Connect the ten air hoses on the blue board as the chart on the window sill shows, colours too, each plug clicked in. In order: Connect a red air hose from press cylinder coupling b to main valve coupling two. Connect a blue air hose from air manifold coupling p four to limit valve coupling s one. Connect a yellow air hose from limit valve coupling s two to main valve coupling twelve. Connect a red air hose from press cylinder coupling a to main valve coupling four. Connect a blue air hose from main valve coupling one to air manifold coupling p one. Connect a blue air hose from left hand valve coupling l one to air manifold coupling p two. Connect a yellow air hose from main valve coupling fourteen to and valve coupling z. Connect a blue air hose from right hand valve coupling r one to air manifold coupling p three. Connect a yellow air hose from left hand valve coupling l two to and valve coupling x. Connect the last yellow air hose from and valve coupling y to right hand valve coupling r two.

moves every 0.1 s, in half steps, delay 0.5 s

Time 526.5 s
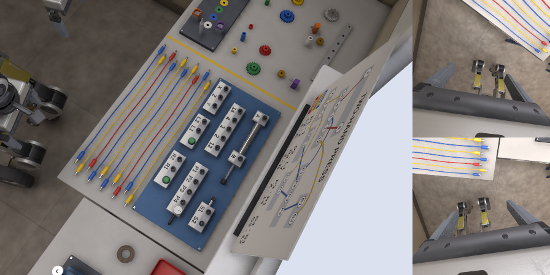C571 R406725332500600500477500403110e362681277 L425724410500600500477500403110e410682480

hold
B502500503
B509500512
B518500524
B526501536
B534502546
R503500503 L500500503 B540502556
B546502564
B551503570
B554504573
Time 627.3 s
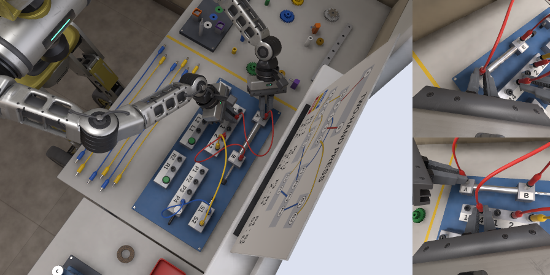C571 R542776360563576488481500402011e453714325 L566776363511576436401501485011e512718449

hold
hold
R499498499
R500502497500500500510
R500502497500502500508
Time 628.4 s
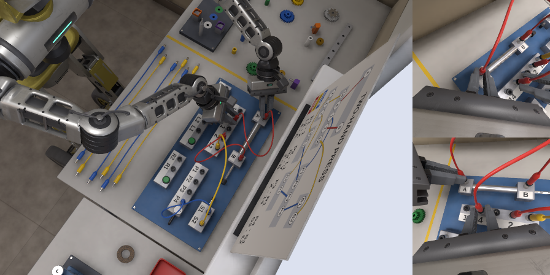C571 R542776360563577488480501402019e453713325 L566776363510576436401500485011e512719449

hold
hold
R500502500500498500481
hold
hold
hold
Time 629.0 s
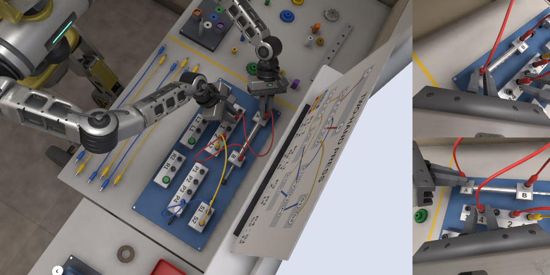C571 R542774360563577488480501402019e453711324 L566776363510576436401500485011e512719449

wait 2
R500516500500500503500e503502508 Le500492494
R500530500500500506500
R500546497500500508500
R498558496500500511500
R497560497
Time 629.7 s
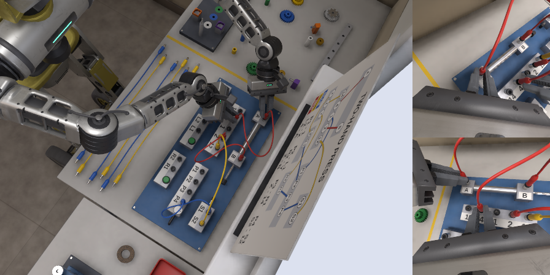C571 R542774360563577488481501402011e453711324 L566776363510576436401500485011e512719449

R497550497
R496526499502502507500
R497508500500502503500
R497498500
R497492500501500501500
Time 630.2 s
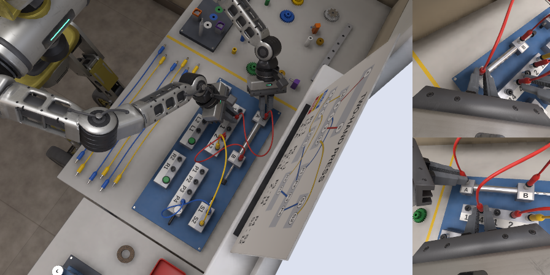C571 R542776360563576488481500402012e453712325 L566776363511576436401501485011e512718449

hold
hold
R500496500
R501500499500500500510
R500502497500500500508
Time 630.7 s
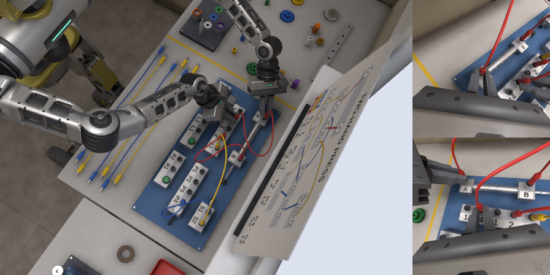C571 R542776360563577488480500402011e453712325 L566776363510576436401500485011e512718449

hold
hold
R501500501
R500492503
R499486501
R500490500
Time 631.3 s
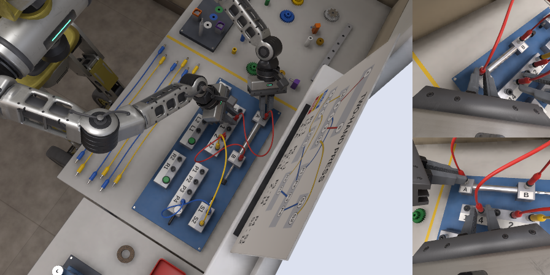C571 R542776360563577488481501402021e453713325 L566776363510576436401500485011e512718449

R500496500
hold
hold
R501502499500500500481
Re503490506
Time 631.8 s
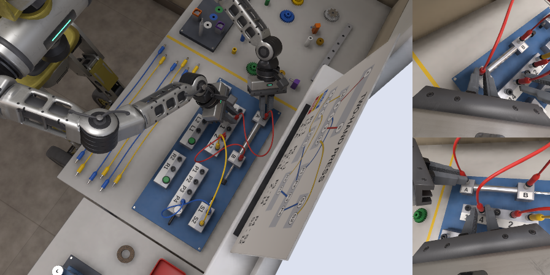C571 R542774360563577488481501402019e453712324 L566776363510576436401500485011e512718449

hold
hold
hold
hold
R500516500500500503500
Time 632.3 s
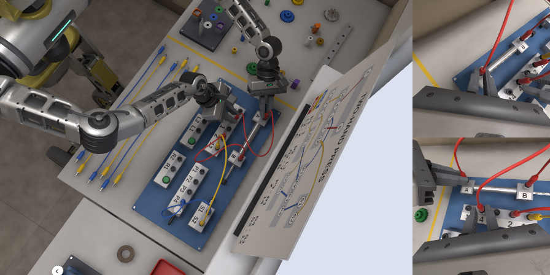C571 R542774360563577488481501402013e453711324 L566776363510576436401500485011e512718449

R499530499500500506500
R499546499499500507500
R497558497500500511500
R497560497
R497550497
R496526499500500506500
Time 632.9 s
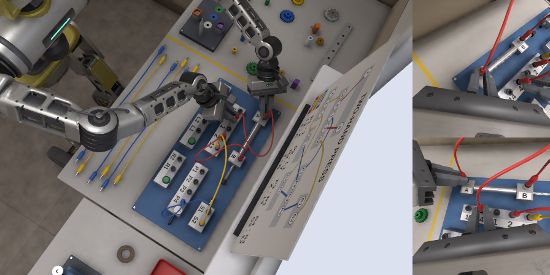C571 R542774360563577488481501402011e453710325 L566776363510576436401500485011e512717448

R497508500500502503500
R497500500501502501500
R497494500
R497492500
hold
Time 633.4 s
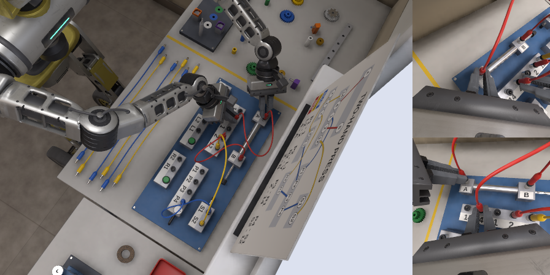C571 R542776360563577488481500402011e453712326 L566776363511576436401501485011e512717448

hold
R500496500
R501500499500500500510
R500502497500500500508
hold
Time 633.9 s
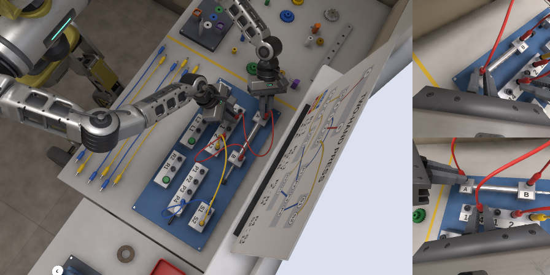C571 R542776360563577488480501402011e453712325 L566776363510576436401500485011e512717449

hold
R501500501
R500492503e501490501
R499486501e501486499
R499490501e500490500
hold
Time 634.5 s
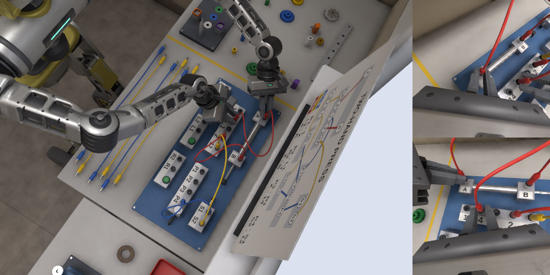C571 R542776360563577488480501402019e453712325 L566776363510576436401500485011e512717449

hold
hold
hold
R500500500500500500481
hold
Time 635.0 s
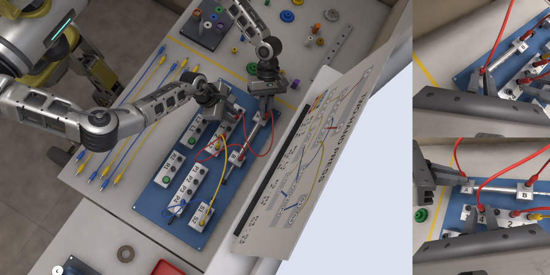C571 R542773360563577488480501402019e453710325 L566776363510576436401500485011e512717449

R501500499
hold
hold
hold
hold
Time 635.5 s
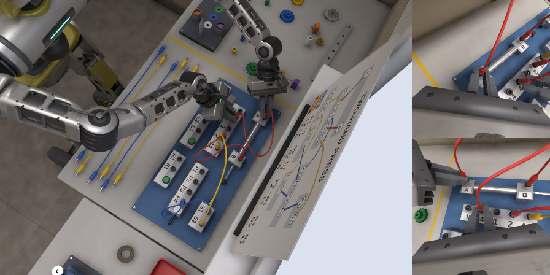C571 R542774361563577488480501402011e453710325 L566776363510576436401500485011e512717448

R500514497499500501500
R500530497499500504500
R500544497499500507500
R498556496500500511500
R498560496
R497552497
R497528497502500507500
R499508499502500504500
R497500500501502501500
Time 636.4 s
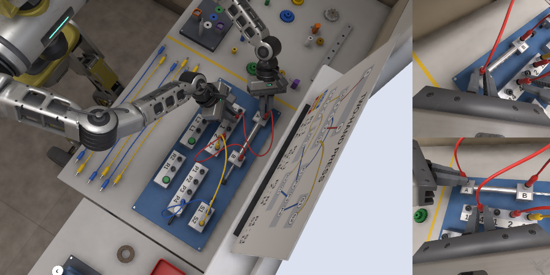C571 R542774361564576487480500402011e453711325 L566776363511576436401501485011e512717448

R497494500
R497492500
R497492500500500500500
hold
hold
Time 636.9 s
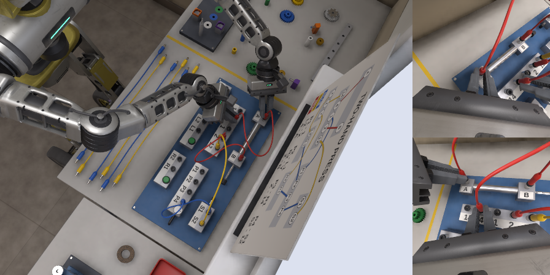C571 R542776360563577488481500402011e453712325 L566776363510576436401500485011e512717448

R500496500
R501500499500500500510
R501502499500500500508
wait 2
R500502500
R499494501
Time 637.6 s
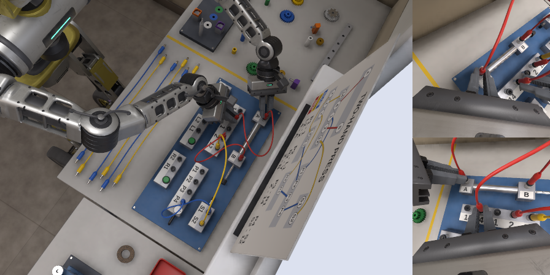C571 R542776360563577488480501402011e453712325 L566776363510576436401500485011e512717448

R497486500
hold
R500498500
hold
R501500501500500500481
hold
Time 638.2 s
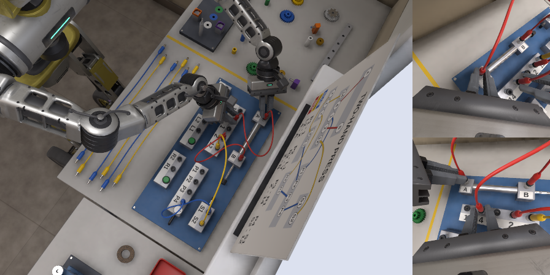C571 R542775360563577488480501402019e453712325 L566776363510576436401500485011e512717448

hold
hold
hold
hold
R500516500499500501500
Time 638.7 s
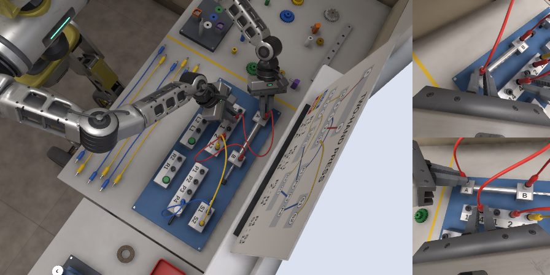C571 R542774360563577488480501402011e453711324 L566776363510576436401500485011e512717448

R500530500499500504500
R499544499500500508500
R497558497500500511500
R497560497
R496552496
R496526499502500507500
R497508500502500504500
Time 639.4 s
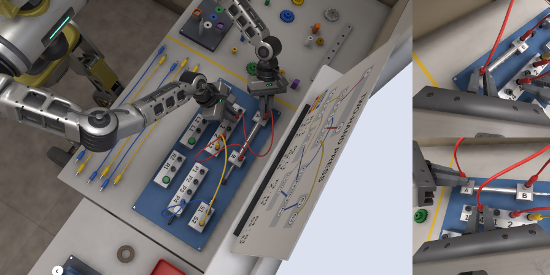C571 R542774360563576487480500402011e453712325 L566776363510576436401501485011e512717448

R497500500501500501500
R497494500
R497492500
hold
hold
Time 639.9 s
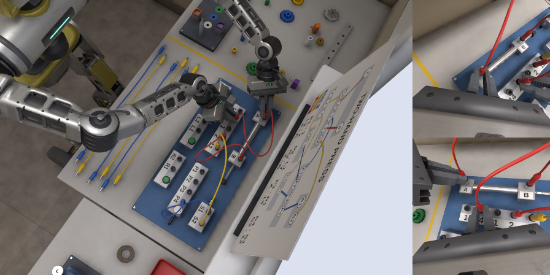C571 R542776360563576487480500402011e453713325 L566776363510576436401501485011e512717448

R497496500
R497498500500500500510
R497498500500500500508
hold
hold
hold
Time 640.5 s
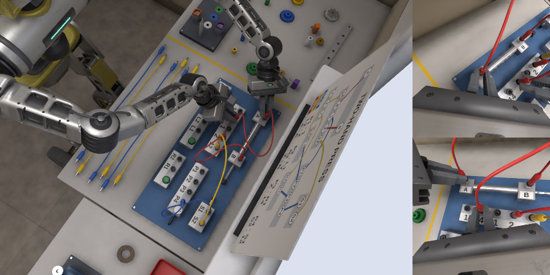C571 R542776360563577488480500402011e453713325 L566776363510576436401500485011e512717449

R501494499
R503488500
hold
hold
hold
hold
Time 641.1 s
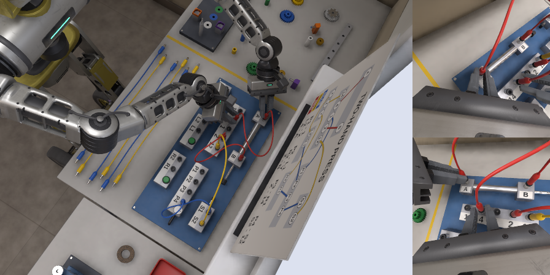C571 R542775360563577488480500402019e453713325 L566776363510576436401500485011e512717448

hold
hold
R500500500
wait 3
R506502497502500513500
R507502498505500524500
R504502501503500520500
hold
hold
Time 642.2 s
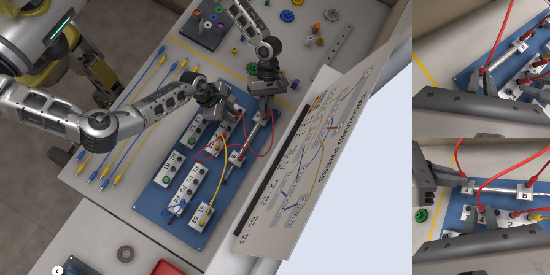C571 R542774360563577488481500402019e453712324 L566776363510576436401500485011e512717448

hold
R501500499500500500481
hold
hold
hold
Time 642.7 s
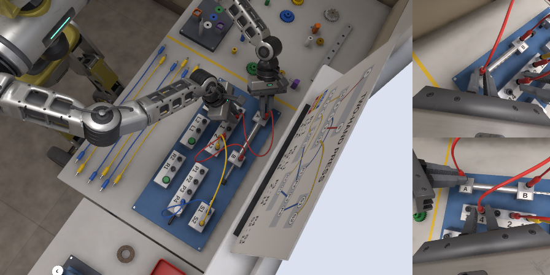C571 R543774360553584489480500402019e454712329 L566776363510576436401500485011e512717448

R500500500500500494500
R499498499498500487500
R497498500497500483500
R497498500495500482500
R497498500498500484500
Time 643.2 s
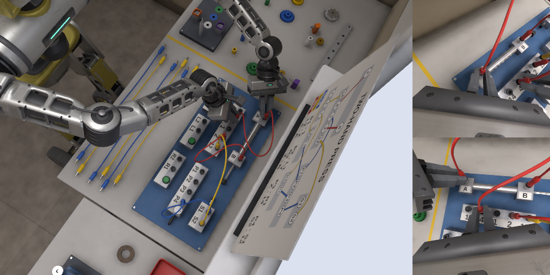C571 R543774360553584489481500402011e454712329 L566776363510576436401500485011e512717448

hold
R500498500500500500500
R500500500500500506500
hold
R500500500
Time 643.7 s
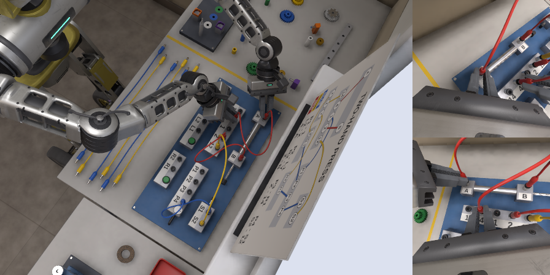C571 R542774360564576487481500402011e453712325 L566776363510576436401500485011e512717448

hold
hold
hold
hold
hold
